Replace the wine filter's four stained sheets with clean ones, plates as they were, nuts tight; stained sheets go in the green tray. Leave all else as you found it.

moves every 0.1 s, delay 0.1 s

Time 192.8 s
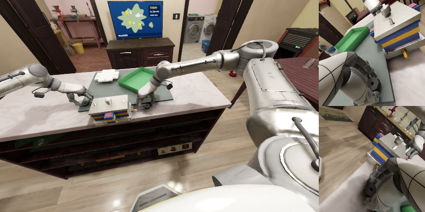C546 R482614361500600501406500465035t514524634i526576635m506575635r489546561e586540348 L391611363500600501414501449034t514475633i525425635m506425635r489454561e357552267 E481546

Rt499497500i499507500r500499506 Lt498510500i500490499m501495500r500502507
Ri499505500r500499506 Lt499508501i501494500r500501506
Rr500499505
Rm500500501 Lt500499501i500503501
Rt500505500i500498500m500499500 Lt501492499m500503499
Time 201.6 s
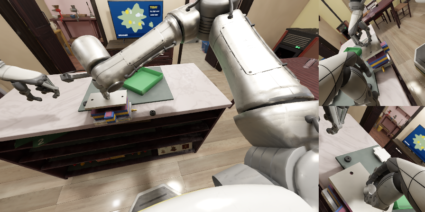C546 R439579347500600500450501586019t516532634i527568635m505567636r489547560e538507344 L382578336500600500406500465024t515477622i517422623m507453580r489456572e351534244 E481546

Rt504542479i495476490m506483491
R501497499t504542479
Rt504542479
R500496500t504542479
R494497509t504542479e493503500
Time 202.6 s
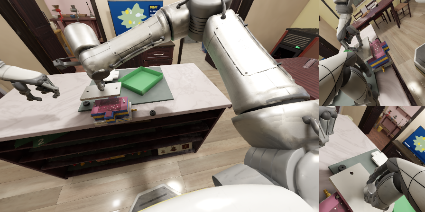C546 R429576359500600499449501586017t516533634i525569636m503565635r489547560e531509343 L381578336500600500406500465024t515477622i517422623m507453580r489456572e351534244 E481546

R468496541501501502500t503541479e467518496
R468497541t503542479e463521494
R469501541501500503500t503542479m499481490e461526493
R471507538t503542479e461528490
R479523528t503541479i496474489e466532492
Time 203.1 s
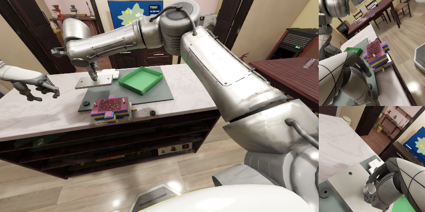C546 R411577381499600499450501587018t516533634i526569636m505566635r489547560e514519341 L382578336500600500406500465024t515477622i517422623m507453580r489456572e351534244 E481546

R488538516t502541480m502481491e476536497
R496548506t502541480e487535501
R500548501t502541480e493532502
R502539499t502541480e494525501
R502527498t502541480
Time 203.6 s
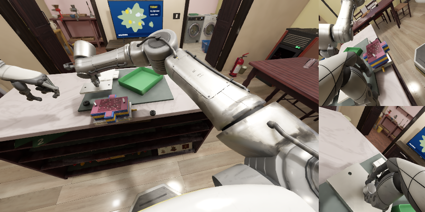C546 R405597390497600499450499586017t516534634i530568635m504566635r489547560e505534340 L382578336500600500406500465024t515477622i517422623m507453580r489456572e351534244 E481546

R502516498t502541480i492475489
R502512498t501532487i493480492m501484493
R502505499t500512497i498493498m501495498
Rt500500499i502500500m500501500
Rt500500499i502500500
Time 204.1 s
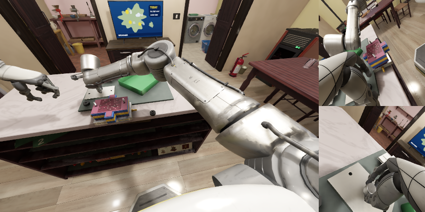C546 R404606390497600500450498586018t516533634i528569635m504566635r489547560e504540341 L382578336500600500406500465024t515477622i517422623m507453580r489456572e351534244 E481546

R502503499i501501500m500501500
Rt500501500
Rt500499500i500503500m500504501
Rt499495501i498507500m500508501r500498503
Rt498491501i497508500m501513501r500497507
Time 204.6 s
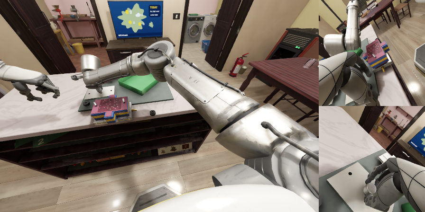C546 R404607390497600500450498587024t515530633i530572636m504569635r489547560e504540340 L382578336500600500406500465024t515477622i517422623m507453580r489457572e351534244 E481546

Rt499492500i497507500m502509500r500497507
Ri498503500r500499506
Rt500499500i498501500r500500504
Rm501500500r500500503
R502499499500501500500
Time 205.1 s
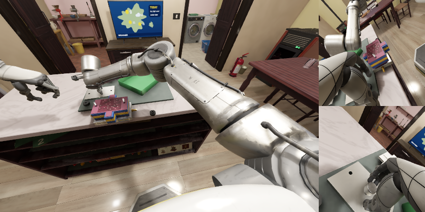C546 R404607390497600500450499586042t514521634i526580636m506580635r489544570e504540340 L382578336500600500406500465024t515477622i517422623m507453580r489457572e351534244 E481546

hold
hold
R501497499t500499500i500502500m500501500
R501488499t499495500i500505500m500505500
R502478498t499492500i500508500m500508500
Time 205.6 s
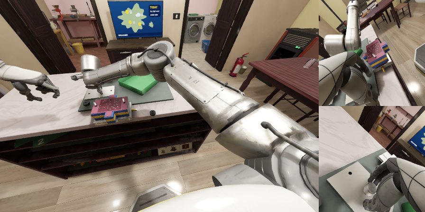C546 R404607390497600500451499587043t514521634i526581636m507580635r489544571e504540340 L382578336500600500406500465024t515477622i517422623m507453580r489456572e351534244 E481546

R502472499t499493500i500507500m500507500
R502473499
R502483499
hold
R501498499
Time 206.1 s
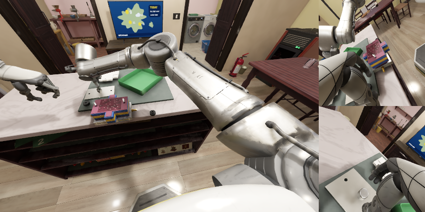C546 R405596390497600500451499587058t512514634i526589636m507588635r489544571e505535340 L382578336500600500406500465024t515477622i517422623m507453580r489456572e351534244 E481546

hold
hold
Rt499497500i499504500m500495498
R502499499t498490501i496511501m499480488
Rt497483500i494517500m499466469
Rt497481499i493516499m500467456
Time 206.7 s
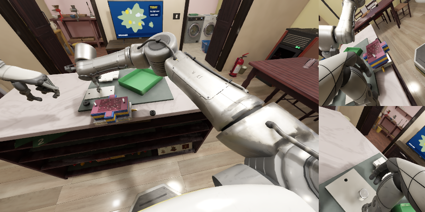C546 R404596390497600500451499587061t512509635i524594636m506579631r489544571e505534340 L382578336500600500406500465024t515477622i517422623m507453580r489456572e351534244 E481546

Rt498487498i495511498m502484464
Rm501494479
Rm500499491
hold
R502497499t500502501i499498501 Lt500502500i500498500
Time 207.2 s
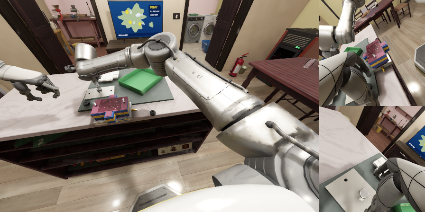C546 R404596390497600500451499587073t509490633i517612634m507547582r489544571e505534340 L382578336500600500406500465024t515477622i517422623m507453580r489456572e351534244 E481546

R502486499t501506501i500495501e497492496 Lt500503500i500497500
R502473498500499500500t502509501i500492501
R506465495500497500500t502509500i500491500
R511467491500494500500i500491500 L503499498
R513477490500490500500i500491498 L512499494500502500500
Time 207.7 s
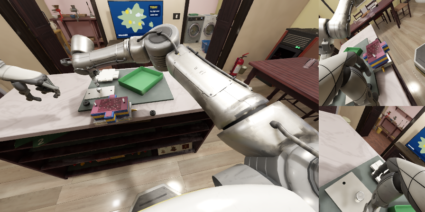C546 R405587389497600500449499586059t510499635i517602636m507547580r489544571e506528340 L382578336500600500406501465028t515480622i517419623m507453580r489457572e351534244 E481546

R512487491500487500500t501503499i500490495 L522500489500504500500
R512494491500485500500t501507499i500490491 L529500485500506500500e500496497
R513496490500485500500t502509496i500491490 L532500483500507500500
R514498488500485500500t502510492i499496495 L533500484500507500500
R515499488500484500500t503509490i500497497e518499507 L534500485500506500500
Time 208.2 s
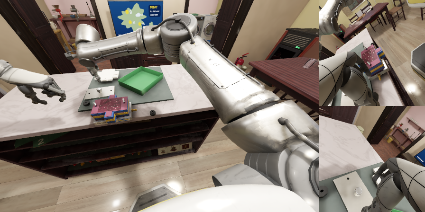C546 R411581385497600500431498572041t512509633i517585626m507547580r489544571e518524344 L392579331500600500404500473028t515480622i517419623m507453580r489456572e351533242 E481546

R515500488500484500500t501509495i500497499 L535500488500506499500
R515499488500485499500t500512501i502486496m500500498r500500498 L536500491500505499500
R515499488499485499500t500498501i500499500m500499500r500500501 L536501495
R515498488499485500500t500499497i499504501m500500501r500500501 L536501499
R515499488500485500500m500500501 L537500502e505501519
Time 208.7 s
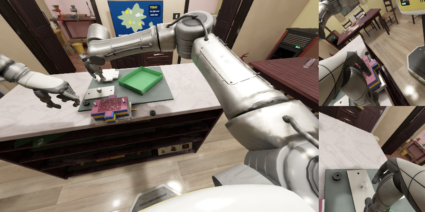C546 R418580379498600500413499550022t515522626i518575622m507547579r489544570e528523348 L410579325500600501402500482028t515480622i517419623m507453580r489456572e351533244 E481546

R515499488500485500500 L537500504e507498522
R515499487500484499500 L536500504
R515499487499484499500 L536501504
R515499488499485499500 L536503505
R514500488500485500500 L534507505
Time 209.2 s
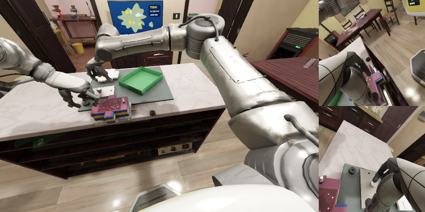C546 R425580372499600500403499523028t515520622i516581624m507547580r489544571e537524350 L428580327500600500402500482028t515480622i517419623m507453580r489456572e354532254 E481546

R514500488500485500500 L529515504
R513502489500485499500 L522523502
R511503490500485499500e503508502 L513528501
R511505491500485499500e503510502 L506527499e501512506
R512512490499488500500e505512503 L502516499
